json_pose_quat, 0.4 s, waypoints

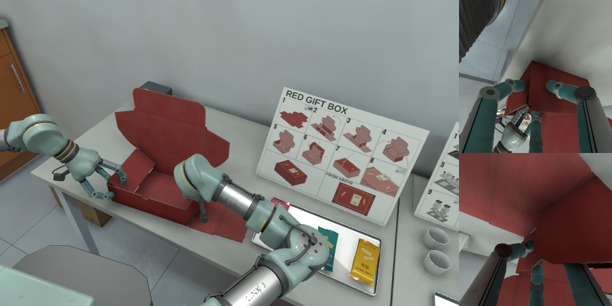R 544 -117 44, 52 16 -84, -5 99 15, 0, tips 0 -6 145, 5 7 145, -4 6 145. L 465 115 62, 21 -53 -82, 62 72 -30, 40, tips 0 29 146, 24 -13 146, -25 -13 146. Base. Camera -19 -334 746, 72 17 -67, 28 -96 6
{"right": {"position": [0.544, -0.117, 0.044], "rotation": [0.270, -0.004, 0.960, 0.080], "gripper": 0.000, "thumb": [0.000, -0.006, 0.145], "index": [0.005, 0.007, 0.145], "middle": [-0.004, 0.006, 0.145]}, "left": {"position": [0.465, 0.115, 0.062], "rotation": [0.193, 0.295, 0.907, -0.230], "gripper": 0.040, "thumb": [0.000, 0.029, 0.146], "index": [0.024, -0.013, 0.146], "middle": [-0.025, -0.013, 0.146]}, "base": [0.000, 0.000, 0.000]}

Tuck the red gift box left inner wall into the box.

{"right": {"position": [0.542, -0.116, 0.035], "rotation": [0.264, -0.007, 0.961, 0.081], "gripper": 0.039, "thumb": [0.000, 0.022, 0.124], "index": [-0.025, -0.015, 0.114], "middle": [0.028, -0.017, 0.112]}, "left": {"position": [0.462, 0.113, 0.035], "rotation": [0.162, 0.290, 0.939, -0.086], "gripper": 0.033, "thumb": [0.000, 0.026, 0.146], "index": [0.018, -0.010, 0.145], "middle": [-0.020, -0.011, 0.145]}}
